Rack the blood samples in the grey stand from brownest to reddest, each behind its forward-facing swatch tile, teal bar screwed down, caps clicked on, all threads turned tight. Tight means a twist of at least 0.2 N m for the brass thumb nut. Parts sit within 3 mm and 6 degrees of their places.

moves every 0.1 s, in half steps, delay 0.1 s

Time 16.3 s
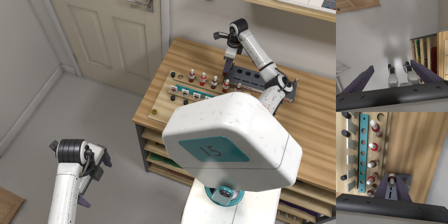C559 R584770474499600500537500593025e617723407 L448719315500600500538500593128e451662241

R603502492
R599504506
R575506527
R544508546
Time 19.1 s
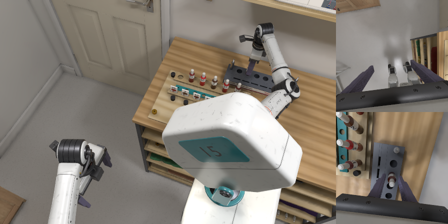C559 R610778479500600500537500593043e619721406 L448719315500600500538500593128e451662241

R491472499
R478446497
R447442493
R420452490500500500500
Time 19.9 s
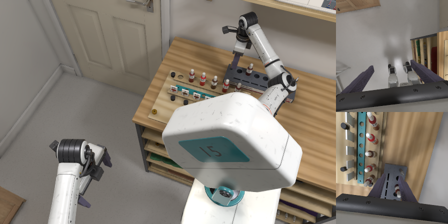C559 R582761476500600500537499593043e614717412 L448719315500600500538500593128e451662241

R399492489
R397498489
R397500489
R397500489
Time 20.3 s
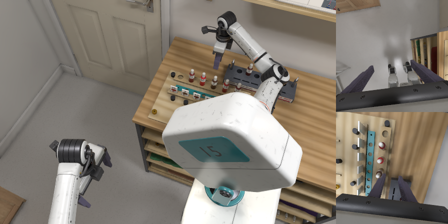C559 R562760474501600500537500593043e609713417 L448719315500600500538500593128e451662241

R397500489
R401502488
R419512492501498502500
R444522496
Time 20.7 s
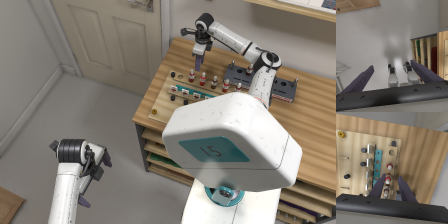C559 R539761472501600500536499593043e597700426 L448719315500600500538500593128e451662241

R472516499
R492506501
hold
hold
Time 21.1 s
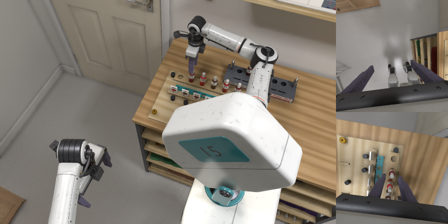C559 R535763471500600500536500593043e595698427 L448719315500600500538500592128e451662241

R500534500
R502568499
R503574501
R501560502
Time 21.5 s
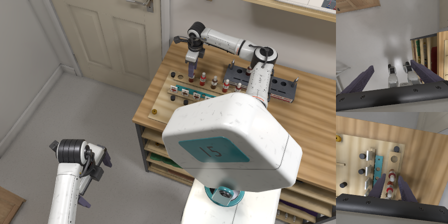C559 R535773471501600500536500593043e595698427 L448719315500600500538500593128e451662241

R498534501
hold
R500500500
R500500500500500500460
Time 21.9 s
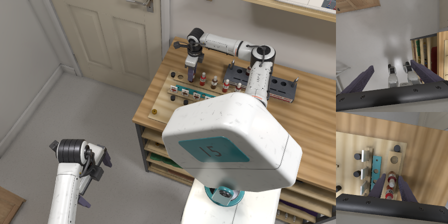C559 R535779471500600500536500593043e594697427 L448719315500600500538500593128e451662241

R500500500500500500460
R500500500500500500460
hold
hold
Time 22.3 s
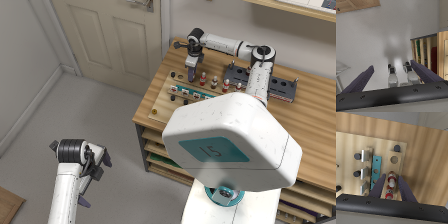C559 R535779471500600500536500593028e594697427 L448719315500600500538500593128e451662241

R500498500500500500471
R500494500
R500468500
R504442505
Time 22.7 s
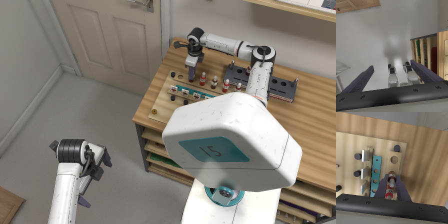C559 R535776472500600500536500593025e595698427 L448719315500600500538500593128e451662241

R518444528
R538460548
R566480536
R590496509e551558471
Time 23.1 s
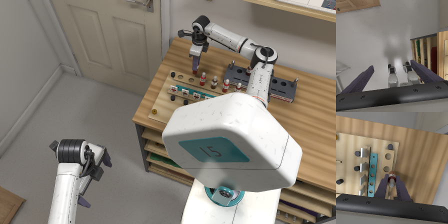C559 R543767479500600500536500593025e597701426 L448719315500600500538500593128e451662241

R600504490
R603504481
R602506477
R602506477
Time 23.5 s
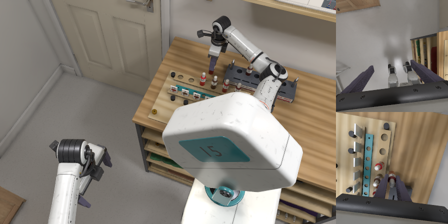C559 R566768475499600501536500593025e610716416 L448719315500600500538500593128e451662241

R602504477
R602504477
R602504477
R602504477
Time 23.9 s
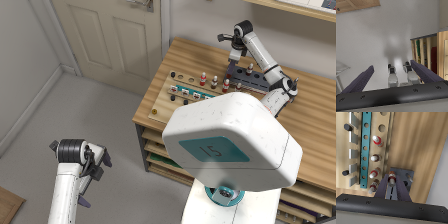C559 R588769470499600500536500593025e619722405 L448719315500600500538500593128e451662241

R602504477
R600504478
R600502478
R599502480500502500500
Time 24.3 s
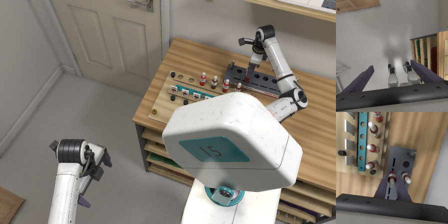C559 R611769465500600500536500593025e627723394 L448719315500600500538500593128e451662241

R597504494
R591504513
R564506533
R534508543
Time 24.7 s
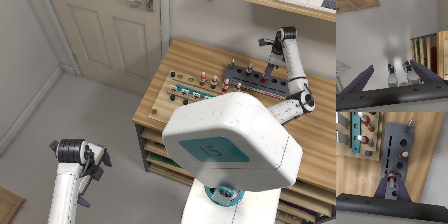C559 R628770465499600500537501593025e630721392 L448719315500600500538500593128e451662241

R513506531
R502502512501500497500
hold
hold
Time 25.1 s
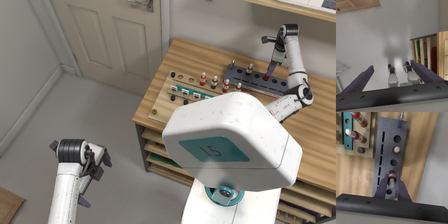C559 R631771471500600500537500593025e628718397 L448719315500600500538500593128e451662241

hold
hold
R498500501
R497500503
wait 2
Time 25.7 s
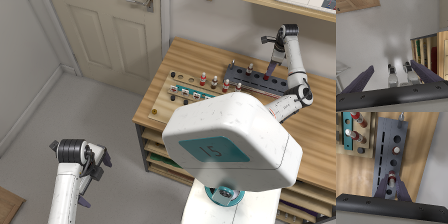C559 R631771471500600500537500593025e628718397 L448719315500600500538500593128e451662241

hold
R501502497
R501506497
R501508497
R500506500
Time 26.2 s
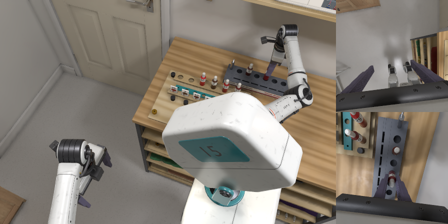C559 R631772471500600500537500593025e628718397 L448719315500600500538500593128e451662241

R500506500
R500506500
hold
hold
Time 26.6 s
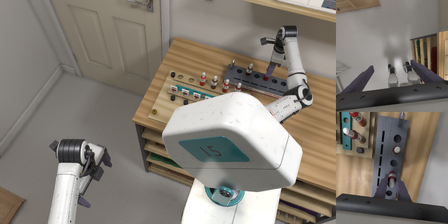C559 R631774471500600500537500593025e628719396 L448719315500600500538500593128e451662241

hold
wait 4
R500512500
R500524500
R502520499
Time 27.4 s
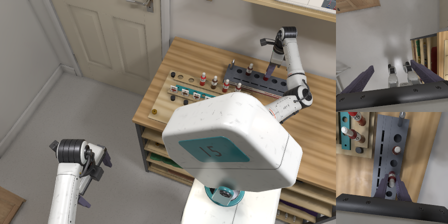C559 R631776471500600500537500593025e628719396 L448719315500600500538500593128e451662241

R500512500500500500518
hold
hold
hold
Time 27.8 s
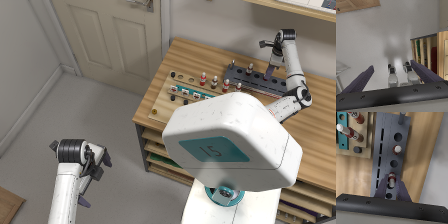C559 R631778471500600500537500593042e628720396 L448719315500600500538500593128e451662241

hold
hold
R502496499e496506501
R502468499
R497440499
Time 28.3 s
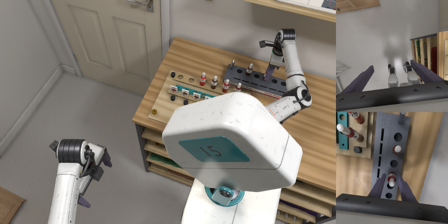C559 R631777470500600500537500593043e627720396 L448719315500600500538500593128e451662241

R483424495
R464426489
R436454482
R411488476
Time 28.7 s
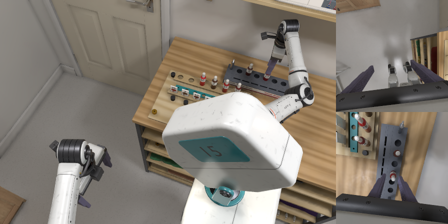C559 R628763469500600501537500593043e628716397 L448719315500600500538500593128e451662241

R401502471
R399504472e486528503
R400504469
R401504471
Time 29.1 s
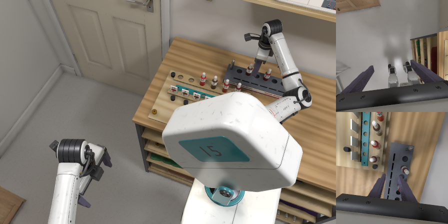C559 R604761463501600501537499593043e626722397 L448719315500600500538500593128e451662241

R399506472
R401506471
R417508476
R439510483
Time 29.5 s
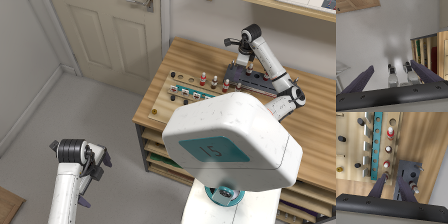C559 R585762457501600501537499593043e623723399 L448719315500600500538500593128e451662241

R465508491
hold
hold
hold
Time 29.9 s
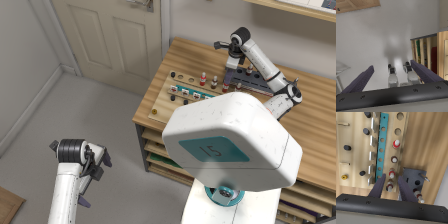C559 R577763455500600500537500593043e621724401 L448719315500600500538500593128e451662241

R500534500
R500568500
R501574502
R501560502
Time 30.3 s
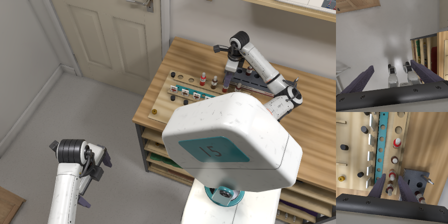C559 R577773455500600500537500593043e622726399 L448719315500600500538500593128e451662241

R500534500
R500510500
hold
R500500500500500500460
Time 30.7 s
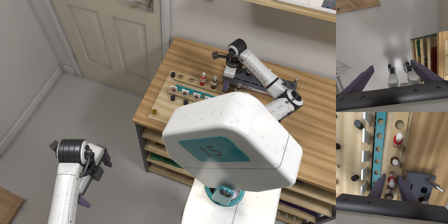C559 R577779455500600500537500593043e622727398 L448719315500600500538500593128e451662241

R500500500500500500460
R500500500500500500460
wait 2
R500500500500500500471
R500494500
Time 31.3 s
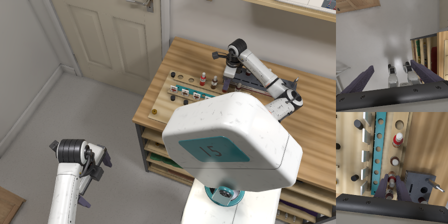C559 R577779455500600500537500593025e622727398 L448719315500600500538500593128e451662241

R500468500
R504442505
R519442529
R539460552
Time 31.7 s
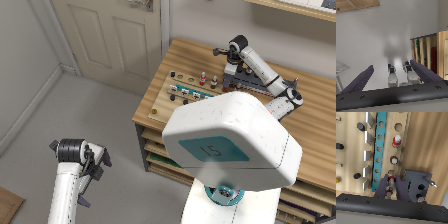C559 R578771456500600500537500593025e622725400 L448719315500600500538500593128e451662241

R569482540
R594498514
R604506495
R606506488
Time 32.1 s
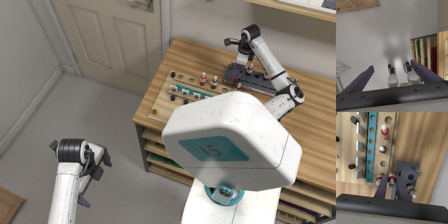C559 R594767463499600500537501593025e626723397 L448719315500600500538500593128e451662241

R605506487
R603506485e523500462
R603506485e520498466
R604506489e520490472
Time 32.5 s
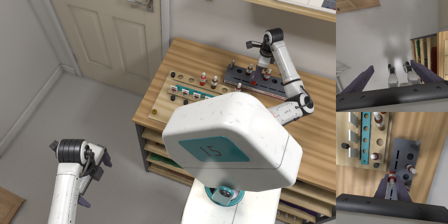C559 R618769459499600500537500593025e631723388 L448719315500600500538500593128e451661241

R603504502e515480488
R594504516e505480507
R566508536e486490532
R535510545e477494544
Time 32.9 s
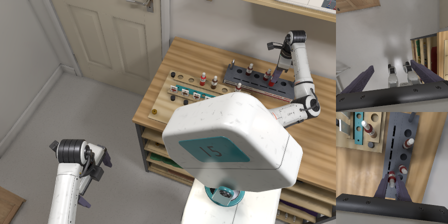C559 R637770460499600500537501593025e633720387 L448719315500600500538500593128e451662241

R512506534e483496529
hold
hold
hold
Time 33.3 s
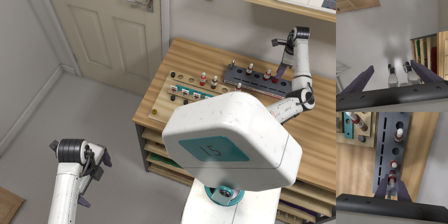C559 R642771466500600500537500593025e630719393 L448719315500600500538500593128e451662241

hold
hold
R499502503
R499506504
R499508503
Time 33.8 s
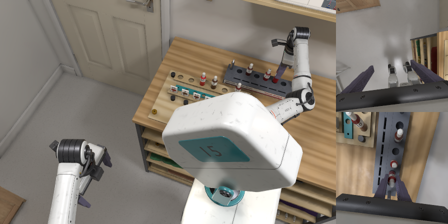C559 R642772466500600500537500593025e629719394 L448719315500600500538500593128e451662241

R498506501
R500506500
R500506500
hold
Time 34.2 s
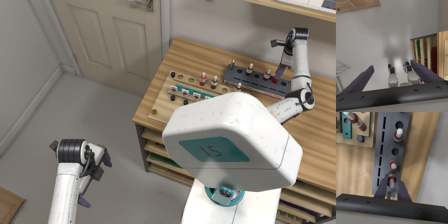C559 R642773467500600500537500593025e629720394 L448719315500600500538500593128e451662241

hold
hold
R500512500
R500524500
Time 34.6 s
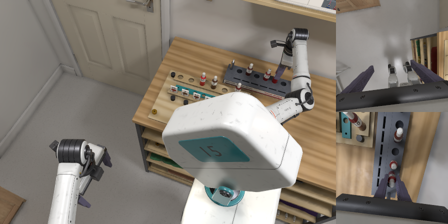C559 R642775467500600500537500593025e629720394 L448719315500600500538500593128e451662241

R500522500
R500512500500500500518
R500504500
hold
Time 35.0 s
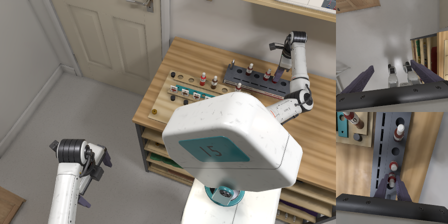C559 R642778467500600500537500593025e629721394 L448719315500600500538500593128e451662241

R500500500
hold
hold
R500496500
R500470500
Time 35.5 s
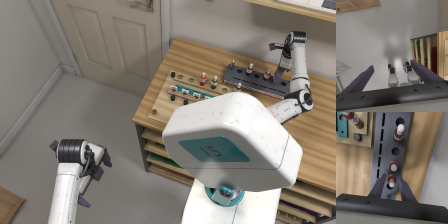C559 R642778467500600500537500593043e629721394 L448719315500600500538500593128e451662241

R497442499
R488424496
R471424491e504484501
R443452482e500510494
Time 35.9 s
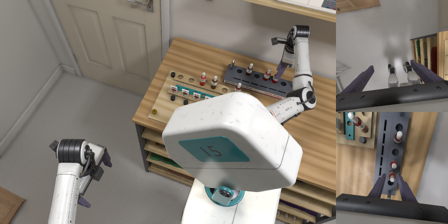C559 R641767466500600500537500593043e630717394 L448719315500600500538500593128e451662241

R416486472
R406502467
R406504467
R405506465
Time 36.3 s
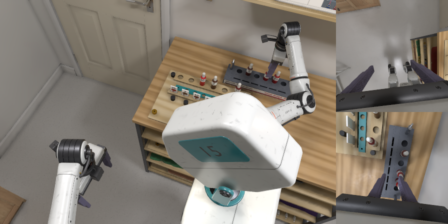C559 R625761461501600501537499593043e630721391 L448719315500600500538500593128e451662241

R404506468e498512494
R402504468e500500500
R406504467e494504506
R422508472e490510508
